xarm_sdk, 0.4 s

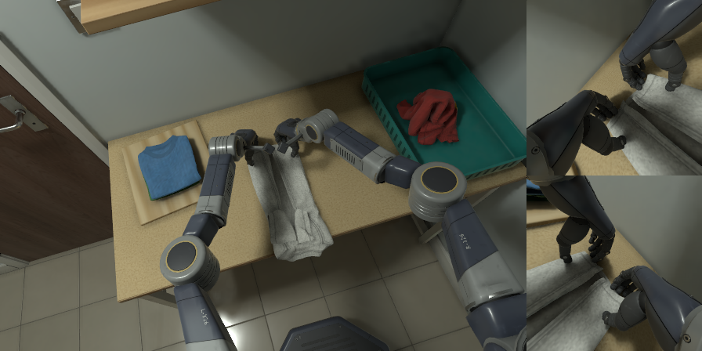R 731 -38 818, -4 6 -100, 93 37 -2, 44, tips 15 17 124, 21 76 125, 4 76 125, -13 77 122, -28 79 109. L 740 73 817, -4 -6 -100, -93 36 1, 43, tips 15 -18 124, 21 -76 125, 4 -76 125, -13 -76 122, -27 -78 109. Base. Camera 201 97 1687, 47 -4 -88, -25 -96 -9
right.set_servo_cartesian([731.2, -37.9, 818.1, -179.0, -4.1, 111.4])
right.set_gripper_position(390)
right.move_thumb(14.7, 17.3, 124.3)
right.move_index(21.5, 76.3, 125.2)
right.move_middle(4.2, 76.3, 125.0)
right.move_ring(-12.7, 76.8, 121.8)
right.move_little(-27.6, 78.5, 109.4)
left.set_servo_cartesian([740.2, 72.8, 817.2, 179.2, -4.1, -110.9])
left.set_gripper_position(384)
left.move_thumb(14.8, -17.5, 124.4)
left.move_index(21.0, -75.8, 125.2)
left.move_middle(3.9, -75.9, 125.4)
left.move_ring(-12.9, -76.3, 121.7)
left.move_little(-27.5, -78.2, 109.4)
base.move(0.0, 0.0, 0.0)

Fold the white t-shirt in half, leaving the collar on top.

right.set_servo_cartesian([730.5, -37.7, 815.0, -179.2, -4.1, 111.4])
right.set_gripper_position(391)
right.move_thumb(14.8, 17.1, 124.3)
right.move_index(21.4, 76.4, 125.1)
right.move_middle(4.2, 76.4, 124.9)
right.move_ring(-12.6, 76.9, 121.8)
right.move_little(-27.3, 79.1, 109.3)
left.set_servo_cartesian([740.5, 73.1, 814.3, 179.2, -4.0, -110.7])
left.move_thumb(14.9, -17.3, 124.4)
left.move_index(21.0, -75.9, 125.2)
left.move_middle(3.9, -76.0, 125.3)
left.move_ring(-12.8, -75.7, 121.7)
left.move_little(-27.5, -77.7, 109.4)
